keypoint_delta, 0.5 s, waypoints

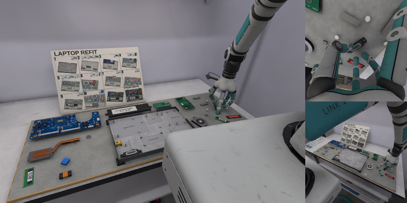R 370 449 745, 0 100 0, 99 0 -14, 30, tips 0 -23 147, 112 -36 130, 13 19 147, -14 18 147, -112 -37 129. Base. Camera 501, 3 52 85, 100 -5 0

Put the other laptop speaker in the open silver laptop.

R500518500495500500504500500i500500500m500500500r500501500l500500500
